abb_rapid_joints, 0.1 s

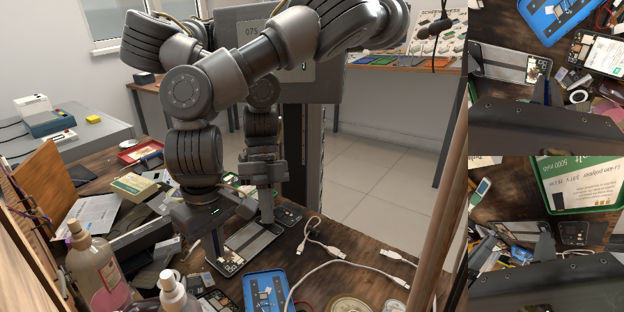R joints 98 -10 -114 109 -67 -31 142, 469 64 21, 48 18 -86, -82 45 -36, 0. L joints 101 -10 -125 60 -62 27 49, 603 6 38, 1 0 -100, 91 -41 1, 8. Torso joints 617. Base. Camera 910 221 425, -79 -39 -47, -39 91 -11
T_ROB_R: MoveAbsJ [98.2,-9.8,-114.2,108.8,-66.8,-30.7,142.0], vmax, fine, tool0;
T_ROB_R: g_MoveTo 0.0;
T_ROB_L: MoveAbsJ [101.1,-9.9,-125.1,59.6,-61.9,27.4,48.7], vmax, fine, tool0;
T_ROB_L: g_MoveTo 8.3;
Set_torso [617.0];
Set_base [0.0,0.0,0.0];

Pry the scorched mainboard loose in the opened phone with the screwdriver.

T_ROB_R: MoveAbsJ [97.0,-9.3,-114.9,107.3,-65.5,-30.6,139.9], vmax, fine, tool0;
T_ROB_L: MoveAbsJ [101.2,-9.8,-125.2,59.5,-62.1,27.8,48.5], vmax, fine, tool0;
T_ROB_L: g_MoveTo 0.2;
Set_torso [616.2];
